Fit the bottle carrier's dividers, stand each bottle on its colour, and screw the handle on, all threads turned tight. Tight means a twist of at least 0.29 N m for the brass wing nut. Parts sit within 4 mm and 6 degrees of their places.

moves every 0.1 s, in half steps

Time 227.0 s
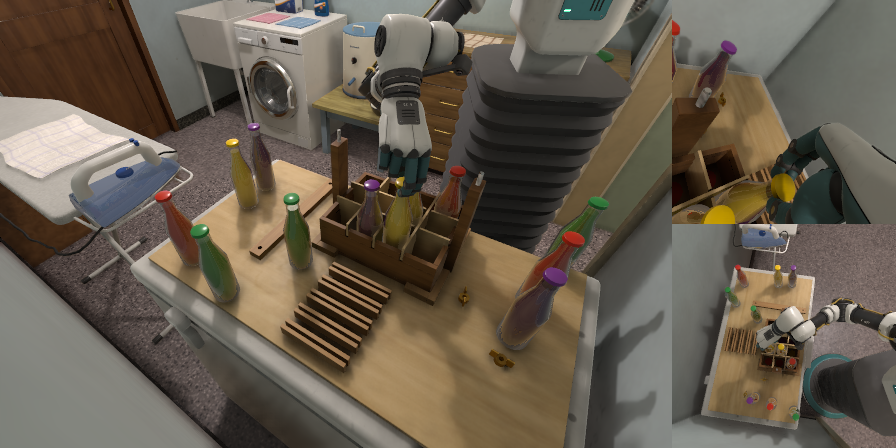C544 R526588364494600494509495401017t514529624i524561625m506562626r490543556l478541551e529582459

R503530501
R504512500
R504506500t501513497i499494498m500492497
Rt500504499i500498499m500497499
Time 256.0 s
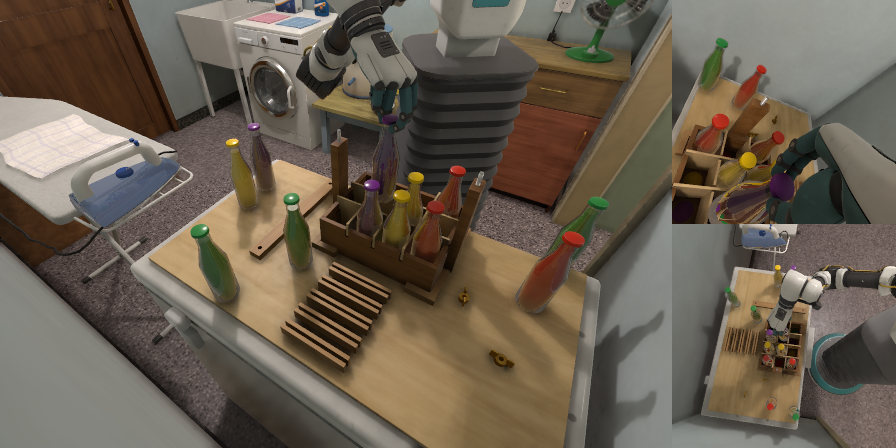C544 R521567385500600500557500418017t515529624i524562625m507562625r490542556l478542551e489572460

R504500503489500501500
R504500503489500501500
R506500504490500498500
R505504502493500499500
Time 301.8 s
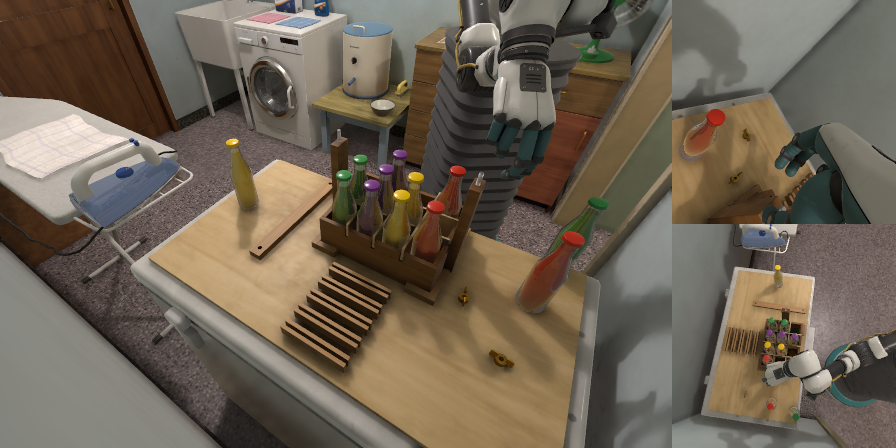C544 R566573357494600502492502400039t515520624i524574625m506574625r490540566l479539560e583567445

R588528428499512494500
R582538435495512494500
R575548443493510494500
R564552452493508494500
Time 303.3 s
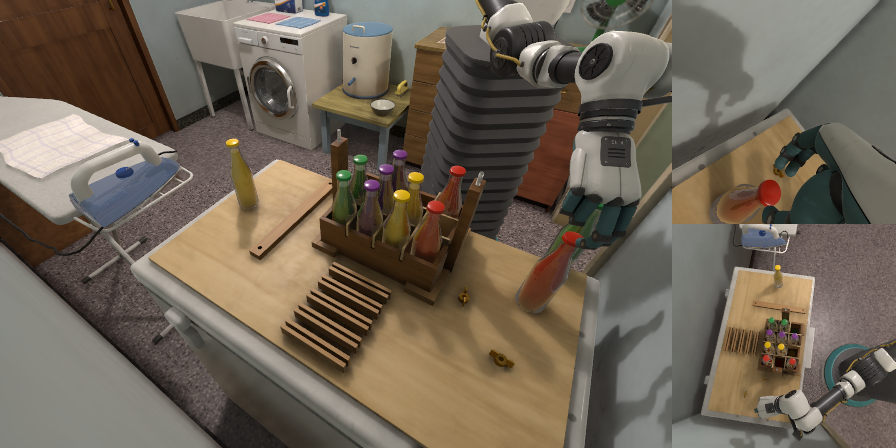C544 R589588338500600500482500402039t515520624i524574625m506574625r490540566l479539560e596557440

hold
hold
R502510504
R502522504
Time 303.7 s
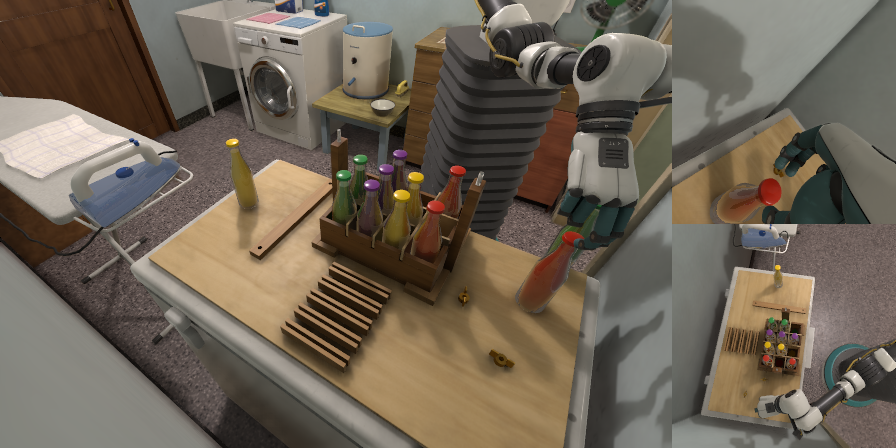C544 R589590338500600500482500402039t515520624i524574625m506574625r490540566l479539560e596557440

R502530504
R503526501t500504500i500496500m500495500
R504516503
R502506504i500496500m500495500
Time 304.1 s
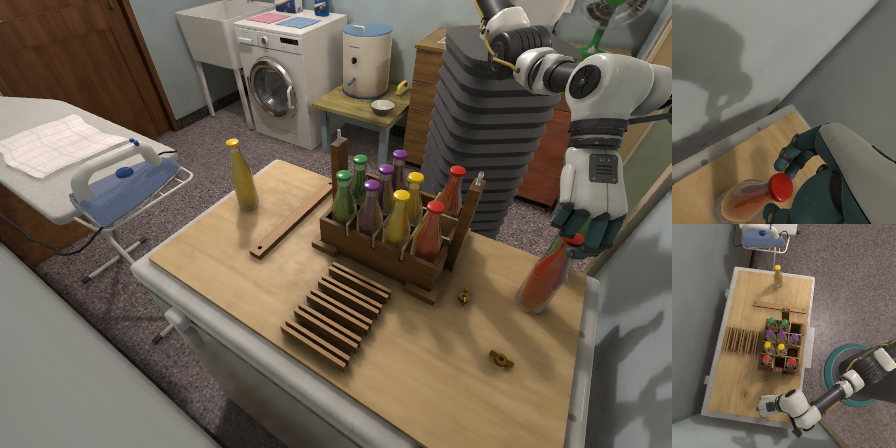C544 R589595338500600500482500402032t515523624i524571625m506570625r490540566l479539560e596559441

Rt500503500i500496500m500495500
Rt500503500i500496500m500495500
Ri500496500m500495500
Rt500503500i500496500m500495500
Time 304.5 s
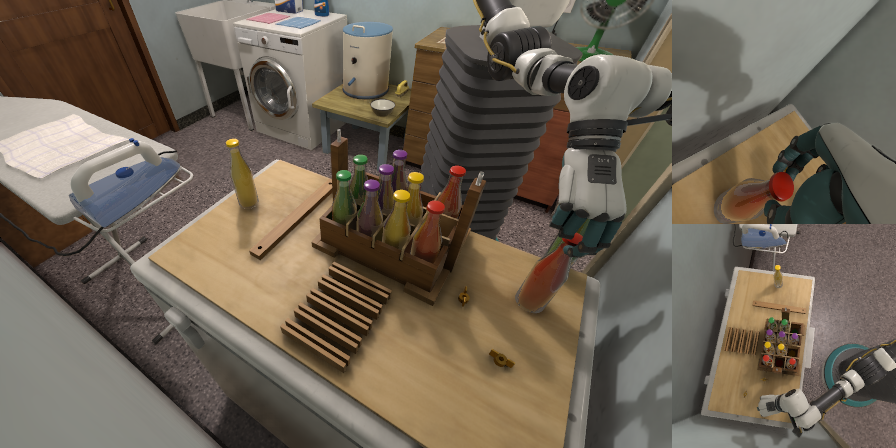C544 R589595338500600500482500402025t515526624i524566625m506565626r490540566l479539560e596559441

Rt500503501i500496501m500495500
Rt500503500i500496500m500499499
Rt500498500i500495500m500500499
Rt500502499i500498499m500498499
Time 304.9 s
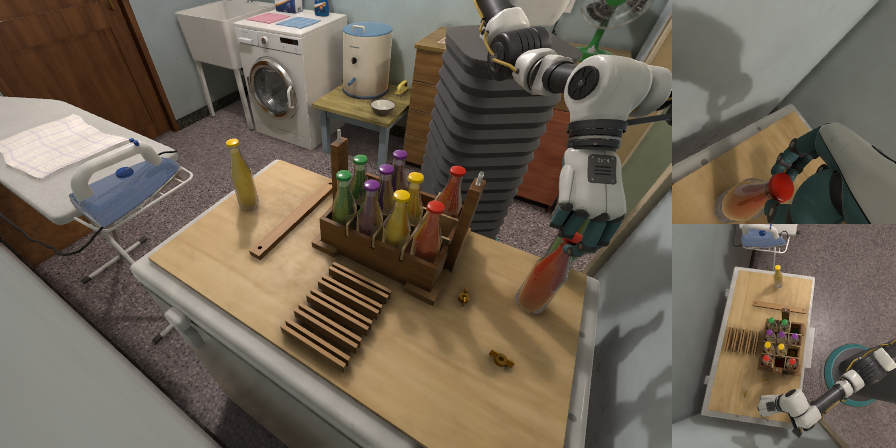C544 R589595338500600500482500402022t515526625i524563626m506564625r490540566l479539560e596559441

Rt500510498i499496499m500494499r500500499l500500499
Rt501518496i499494498m500492498r500500497l500500497
Rt501516496
R503488501i499493498m499492497r500500497
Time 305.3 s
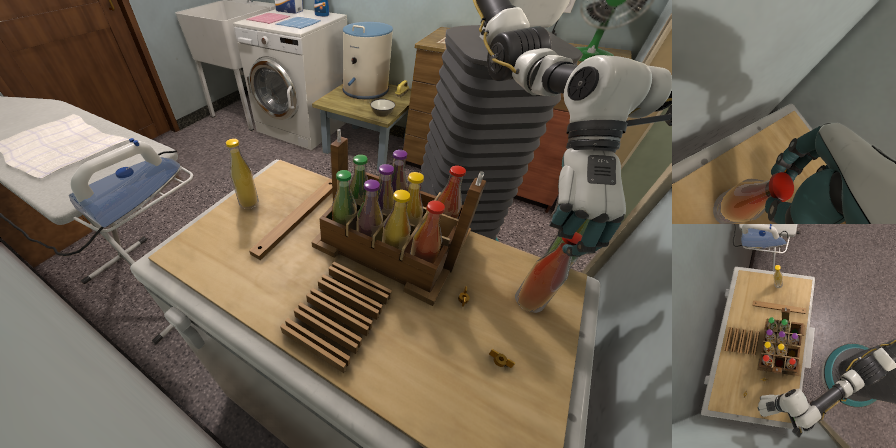C544 R589595338500600500482500402019t515529624i524563626m507562626r490540563l479540557e596559441

R503478501i499492498r500500497l501500498
R501456502t501514496m499491496l501501498
R496434502t501516495i498491497r500500497l501501498
R486410498t501518495i498490497m500490496r500500497l500500498
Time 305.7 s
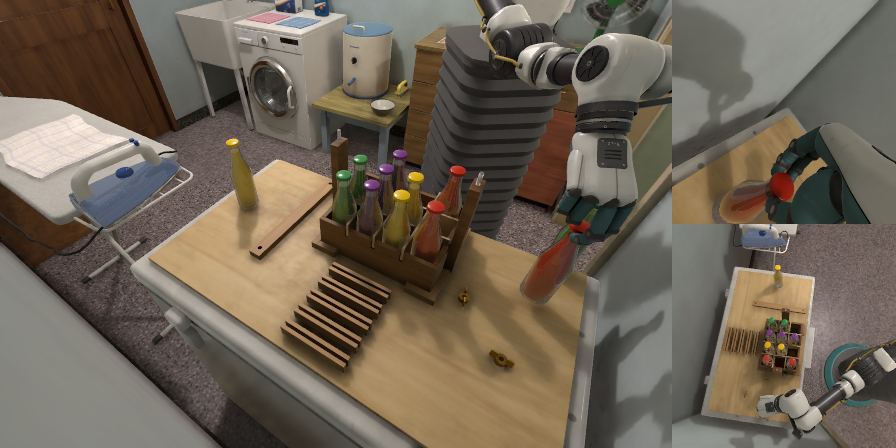C544 R589587338500600500482500402018t515529624i524562626m506562625r491540560l479540555e596557440

R472398493l500500498
R456390487m500490496r500501497l500500498
R443398487
R433400489501498502500l500501498
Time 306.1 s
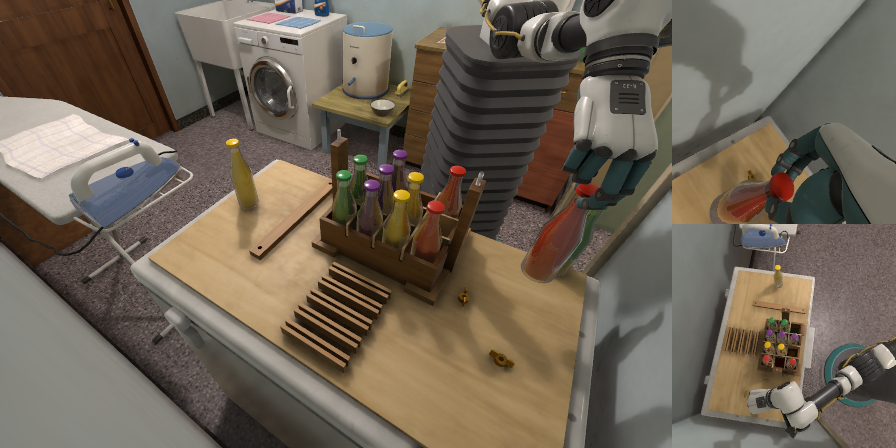C544 R579567335500600500482500402018t515529624i524562626m506562626r491541557l479540552e591546435

R428404498
R425410515r499501499
R425418533
R423420547
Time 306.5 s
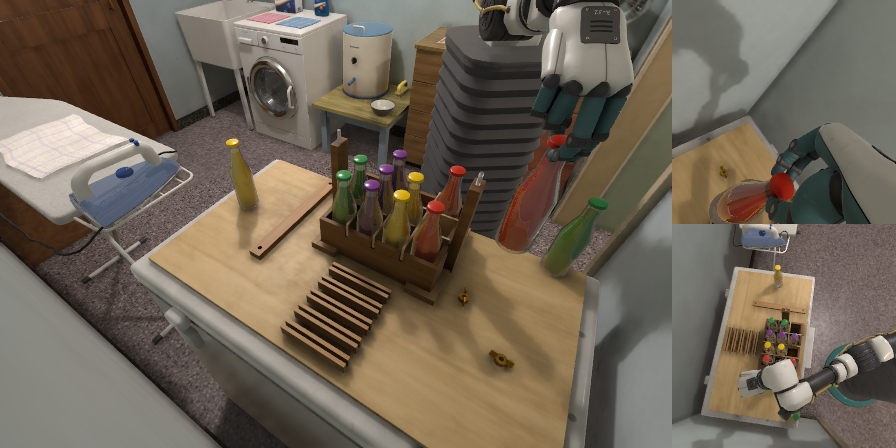C544 R563550338500600500483500401018t515529624i524562626m506562626r490542556l479541551e582537432

R426426559
R427432570
R431440574
R436446576
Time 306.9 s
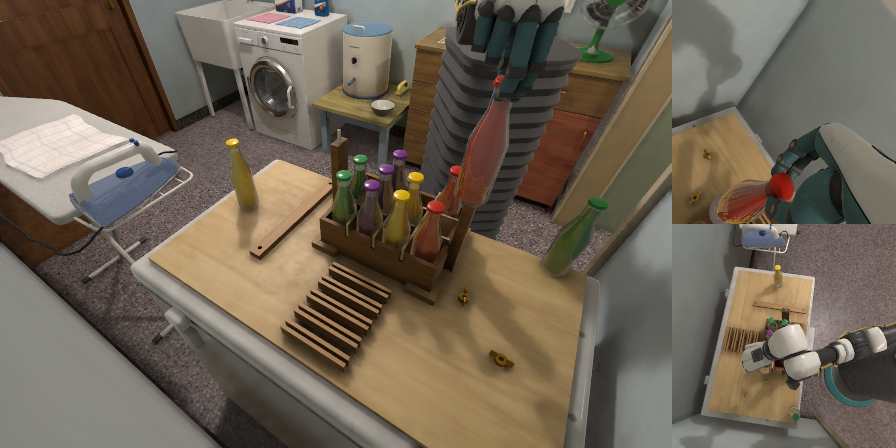C544 R549539350499600500483500401018t515529624i524562626m506562626r490542556l478541551e571540433

R444454573500502500500
R456468567
R473484555
R491502542
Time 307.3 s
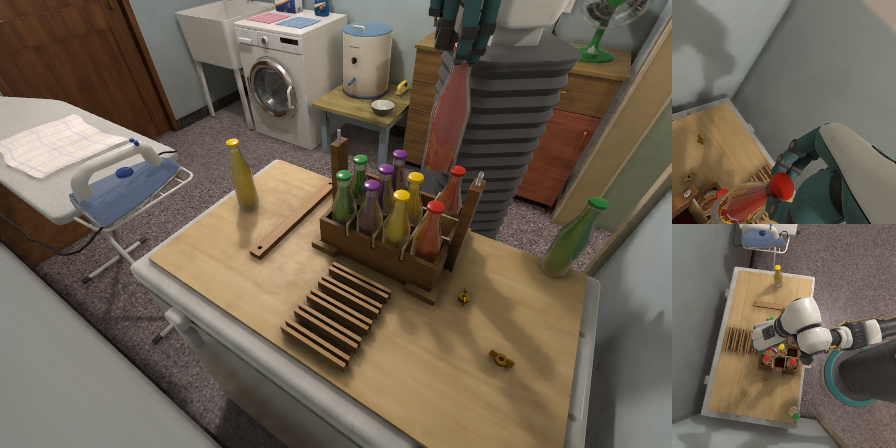C544 R539533364499600499482499402018t515529624i524562626m506562626r490542556l478541551e562544436

R507518530
R523538520
R535558512
R537578507
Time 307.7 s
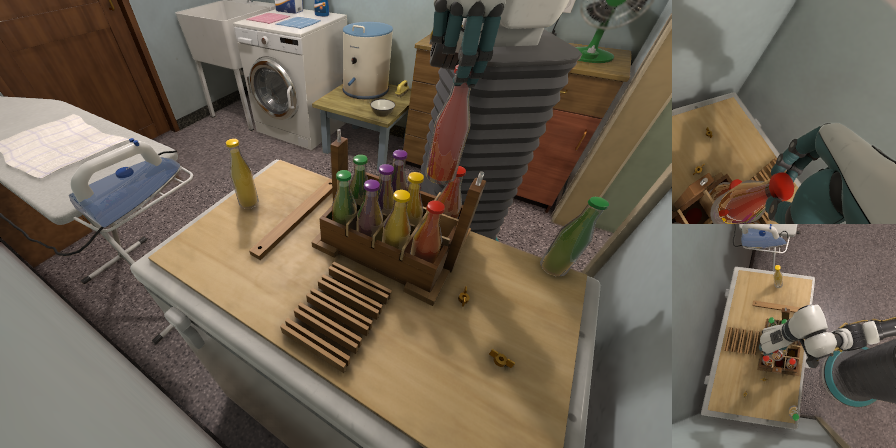C544 R543543368499600500482499402018t515529624i524562626m506562626r490542556l478541551e562553440

R532592507t502517495i499491497m499489495r500501499l500501500
R522592505
R513586505
R506564504
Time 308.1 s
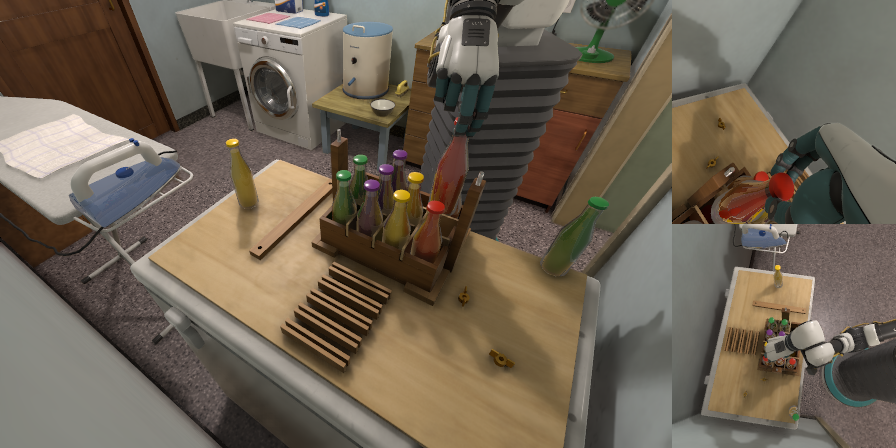C544 R547563368499600500482500402017t516529624i524562625m505561625r490543556l478542551e565567447

R506540504
R504518503
R504506503
hold
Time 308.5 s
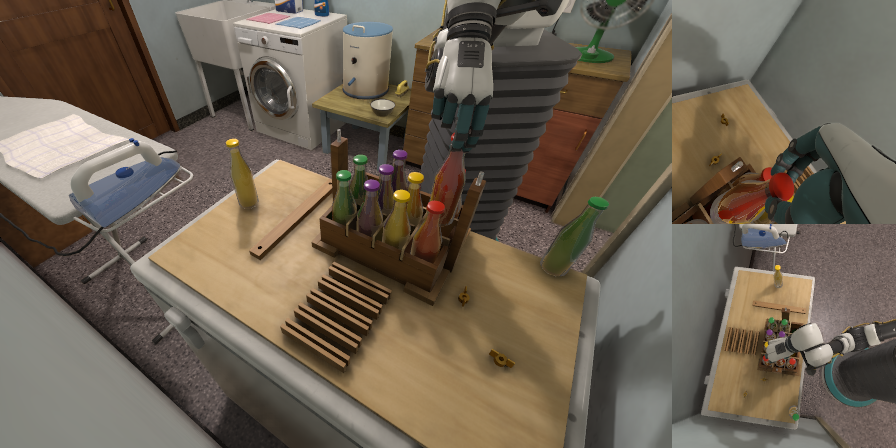C544 R547568368499600500482500402017t516529624i524562625m505561625r490543556l478542551e565571450

hold
hold
hold
hold
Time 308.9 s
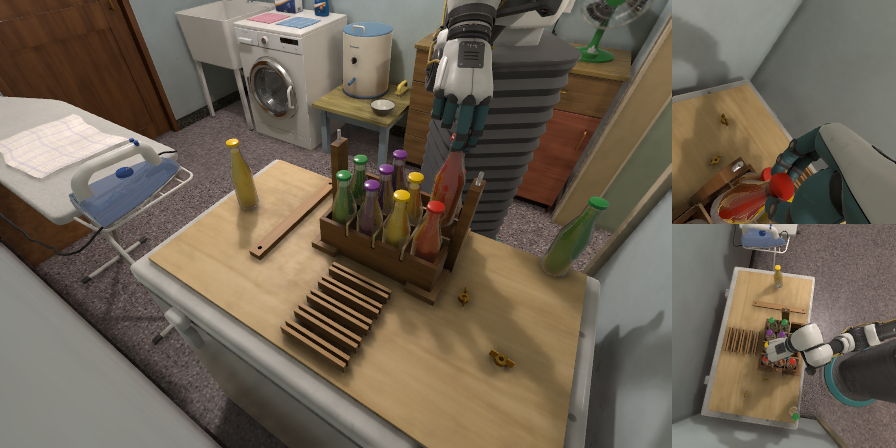C544 R547568368500600500482500402017t516529624i524562625m505561625r490543556l478542551e565571450

R504492503
Rt500517495
hold
R504492503
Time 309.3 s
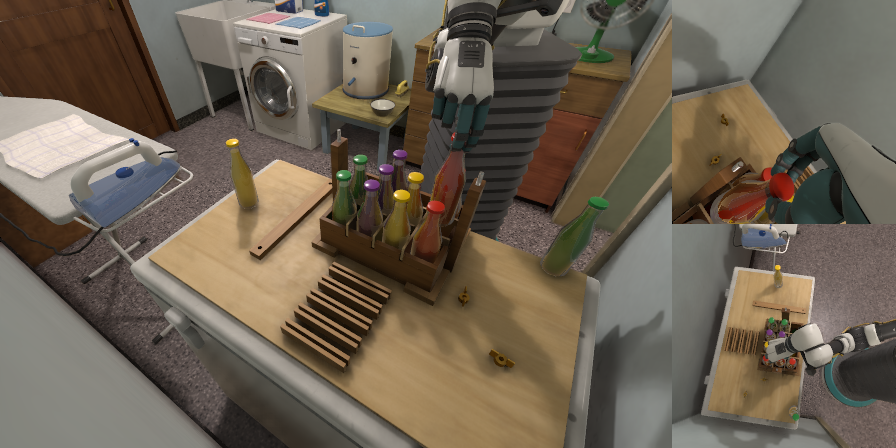C544 R547568368499600500482500402017t515529624i524562625m505561625r490543556l478542551e565571450

hold
hold
R503498501496500502500
R501502502495500503500
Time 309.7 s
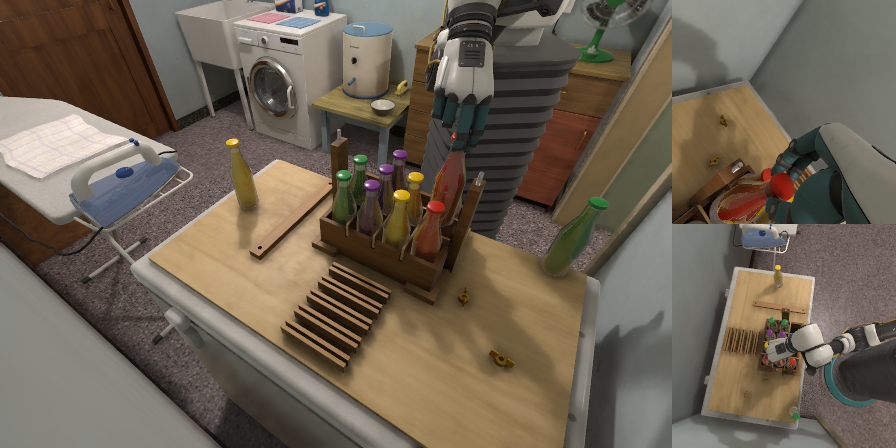C544 R547568368499600498482498402017t515529624i524562625m505561625r490543556l478542551e565571450

R502506504
R502508504
R504510503
R504512503
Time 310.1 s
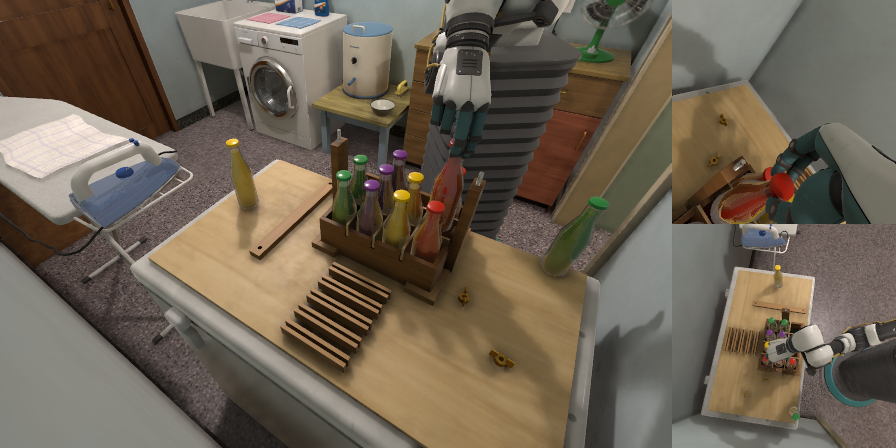C544 R547571368498600497482497402017t515529624i524562625m505561625r490543556l478542551e565574452

R502506504
hold
R501492502498500501500
hold
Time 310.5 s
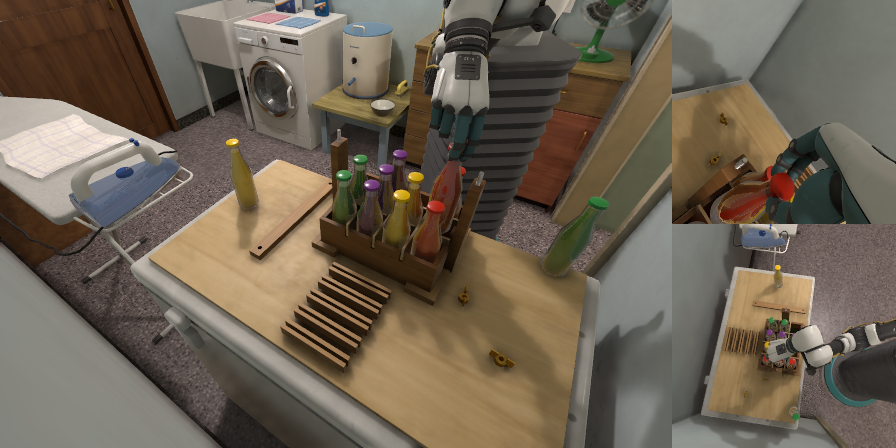C544 R547572368498600497482497402017t515529624i524562625m505561625r490543556l478542551e565575453

R504494503
R504500503
R504510503
R502528504
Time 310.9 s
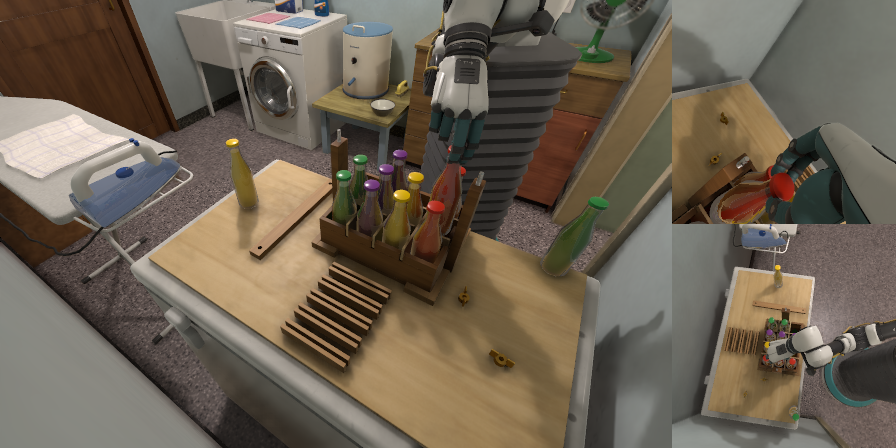C544 R547574368498600497482497402017t515529624i524562625m505561625r490543556l478542551e565575454

R502548504m500489494
R502564504
R502568504498500501500
R504558503
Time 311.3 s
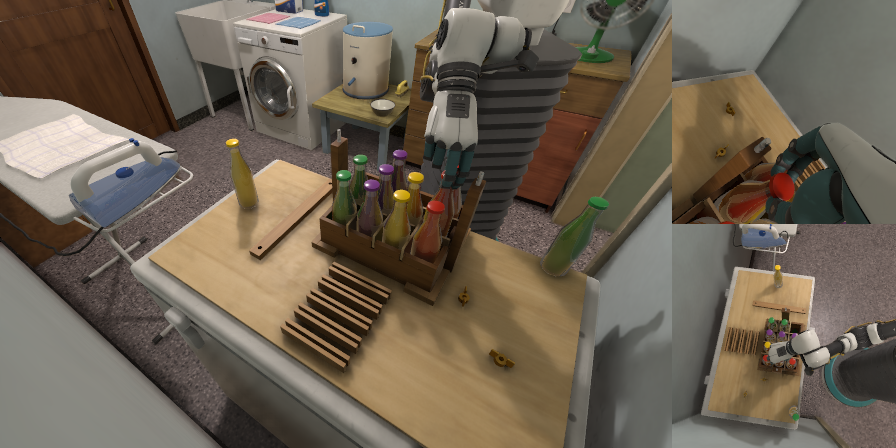C544 R547588368498600497482496402017t515529624i524562625m505561625r490543556l478542551e565581459

R504538503
R503520501
hold
R503500501t500509498i499496499m500494498
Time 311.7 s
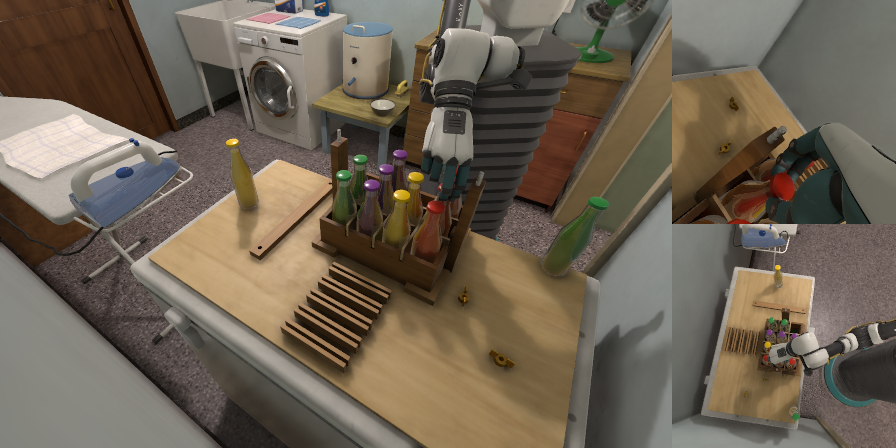C544 R547593368498600496482496402017t515529624i524562625m505561625r490543556l478542551e565584462

Rt500499500i500500501m500499500
R502496504t500498500i500502500m500502500
Rt500496500i500504500m500504500
Rt500492500i500511499m500511499r500499502l500499501
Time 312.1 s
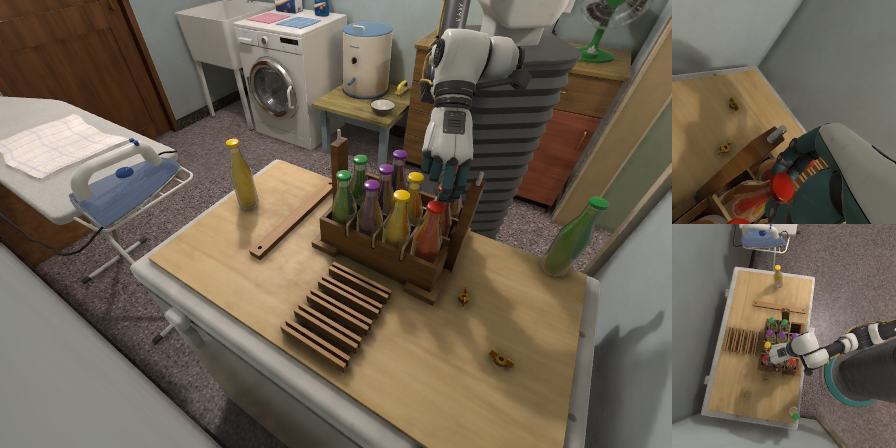C544 R547593368498600496482496402024t515525624i524565626m506564625r490543556l478542551e565584462

Ri500511499m500512499r500498506l501498505
Rt500496500i500507499m501511499r500499504l500498503
Ri500502500m501505500r500499503l501498505
Rt500501500r500499505l500499504
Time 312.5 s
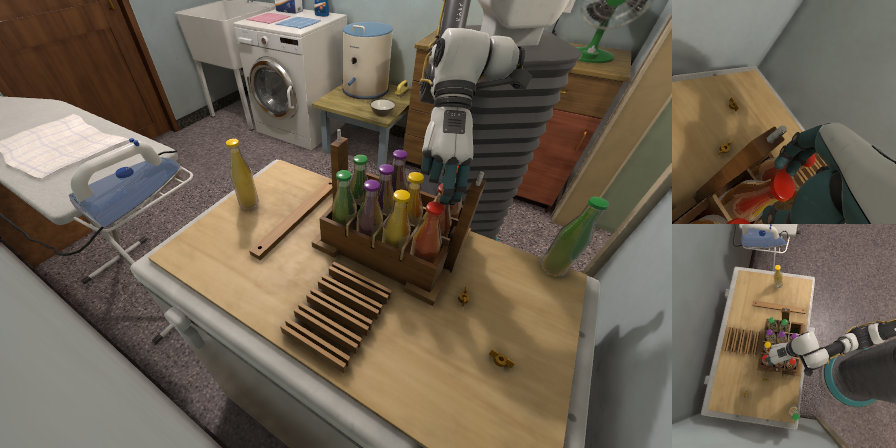C544 R547593368498600496482496402039t515520624i524574625m506575624r490541561l478540556e565584462

Ri500499501m500500501
Rm500499501r500500504
Rr500500502l501500502
Rm500499501
Rr500500501
R503494501m500499500
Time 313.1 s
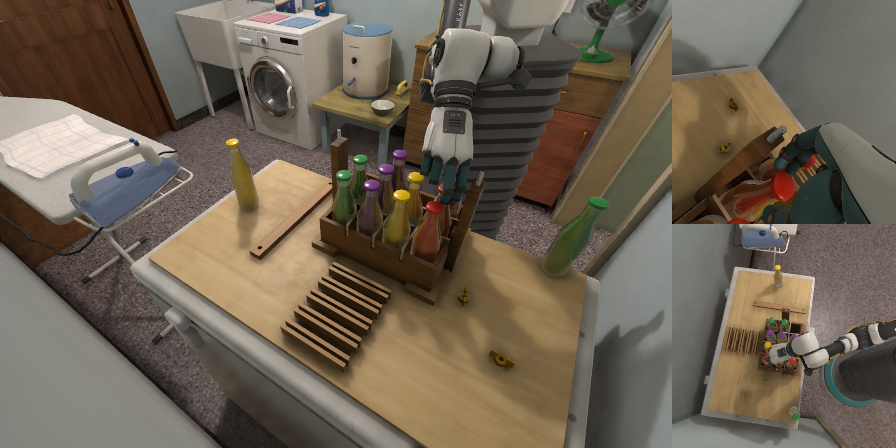C544 R547593368498600496482496402038t515521624i524573626m507574626r490540566l479539560e565584462

R503482501
R504464503
R506436504500496500500
R511416506500488500500t500499500i500501500m500501500
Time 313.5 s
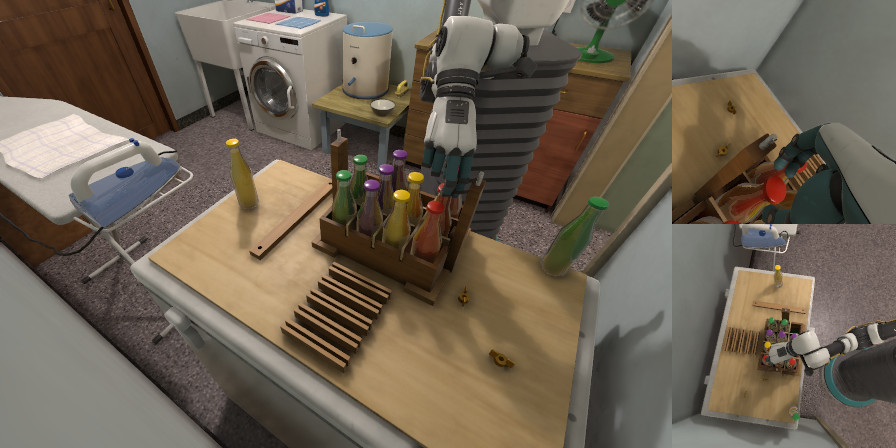C544 R547587368498600496483496402037t515521624i524573626m507573626r490540566l479539560e565581460

R526404508500478500500
R544412513500468500500
R563430512502462499500
R575450509503460501500
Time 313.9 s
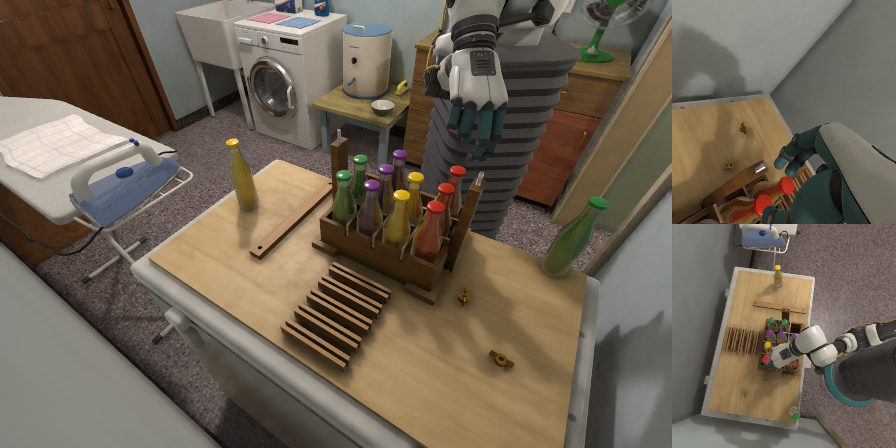C544 R555570370499600496503496400039t515520624i524574626m507574626r490540566l479539560e566575453

R588470503504460503500
R598486496504460505500
R603504489506460504500
R603518485504460503500
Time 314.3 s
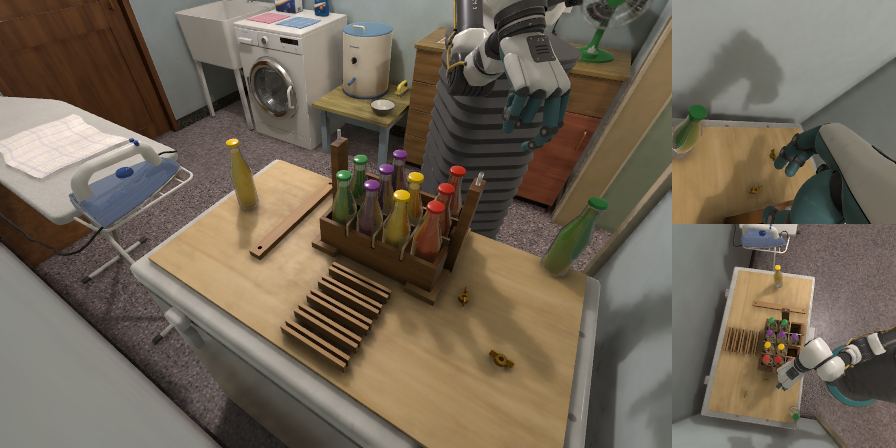C544 R574567369497600499531500405039t515520624i524574626m507574626r490540566l479539560e579572448

R602530481503460501500
R598538478502460499500
R596544475500460496500
R594548474500460496500
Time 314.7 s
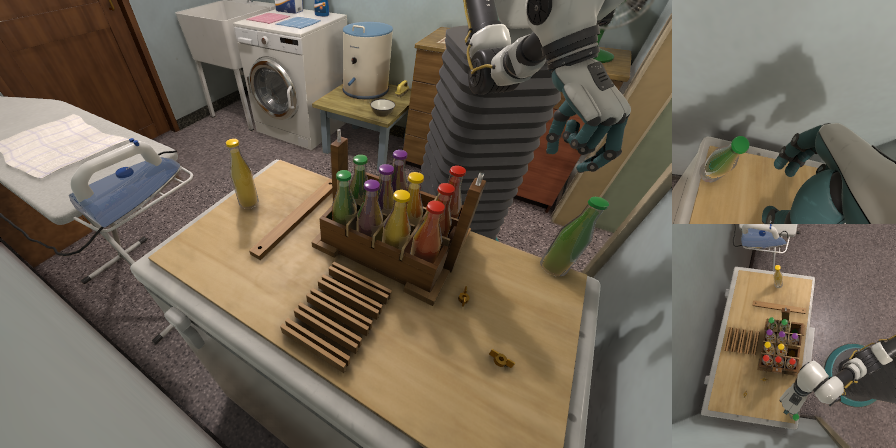C544 R594575364497600500557501418039t515520624i524574626m507574626r490540566l479539560e590570447

R588552476500464496500
R578550479501468497500
R553542486499478498500
R530528493499486498500
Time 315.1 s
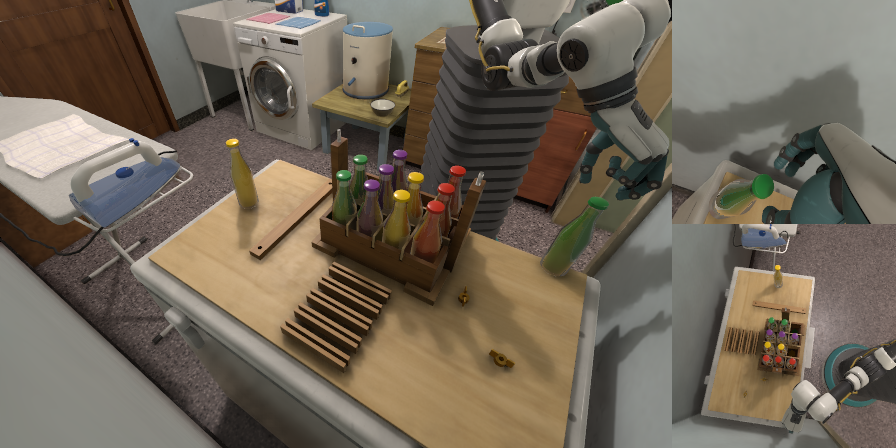C544 R609585359499600500574501433039t515520624i524574626m507574626r490540566l479539560e596567446

R513516500
hold
R502498504
hold
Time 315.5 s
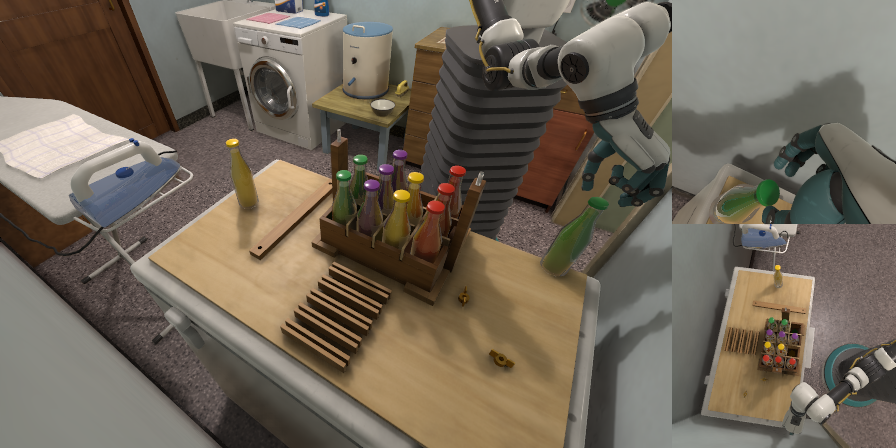C544 R611588359500600500576500435039t515520624i524574626m507574626r490540566l479539560e597567446

hold
hold
R501510502
R501522502
R501530502
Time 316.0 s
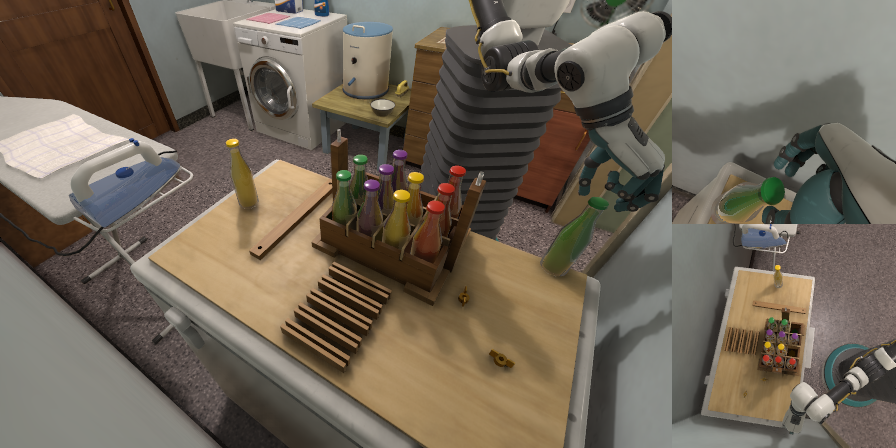C544 R611591359500600500576500435039t515520624i524574626m507574626r490540566l479539560e596568447

R501526502498498501500t500505500i500493500m500494500
R501518502
R502508504t500505500i500493500m500494500
Rt500505500i500493500m500494500
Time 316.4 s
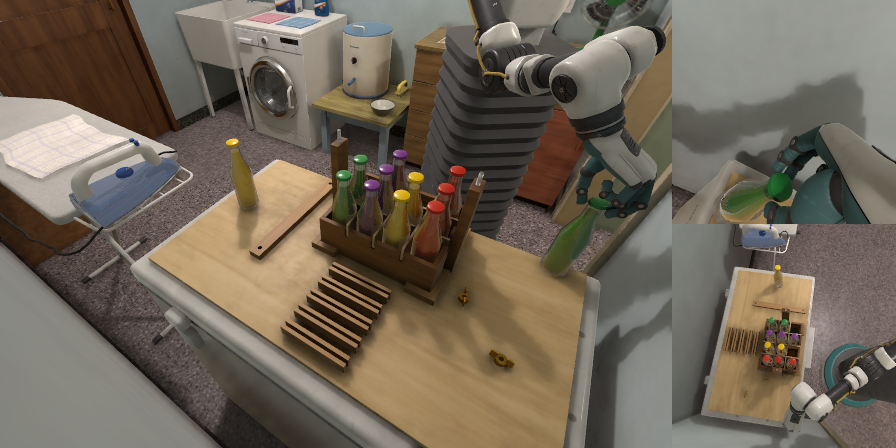C544 R610595359500600500577500436027t515525624i524567626m507568626r490540566l479539560e596569448

R504498503t500504500i500493500m500494500
Rt500504500i500493500m500494500
Rt500499500i499499499m500494499
R501496502t500504499i499496499m500498499
